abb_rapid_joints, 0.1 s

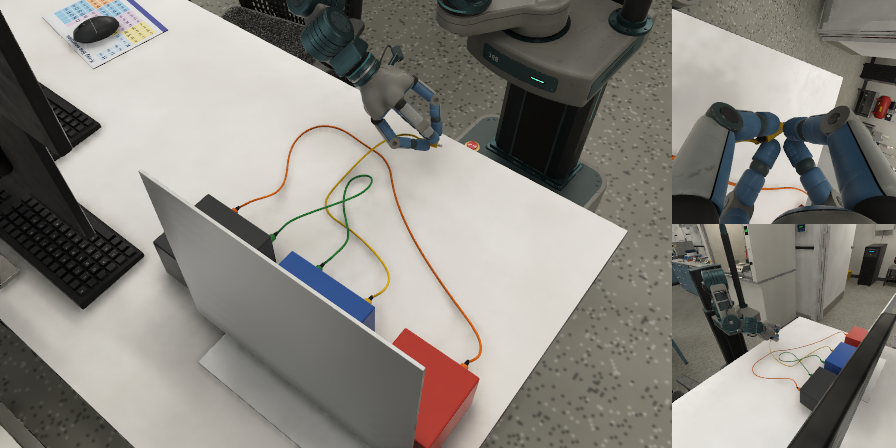R joints 35 -17 34 109 -68 48 -35, 490 54 87, -24 72 -65, 49 66 56, 13, tips 0 -19 157, 12 0 154, 0 13 155, -18 0 156. Torso joints 539. Camera 1213 536 994, -41 -42 -81, -68 73 -4
MoveAbsJ [34.5,-16.7,34.5,108.7,-67.9,48.2,-34.6], vmax, fine, tool0;
g_MoveTo 12.7;
Set_thumb [0.0,-19.0,156.6];
Set_index [12.2,0.0,154.4];
Set_middle [0.0,12.7,154.6];
Set_ring [-18.5,0.0,156.5];
Set_torso [539.1];

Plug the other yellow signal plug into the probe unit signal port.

MoveAbsJ [34.5,-16.0,26.5,112.6,-66.4,42.4,-28.8], vmax, fine, tool0;
g_MoveTo 9.5;
Set_thumb [0.0,-16.5,155.3];
Set_index [11.6,0.0,153.9];
Set_middle [0.0,12.5,154.0];
Set_ring [-13.6,0.0,154.5];
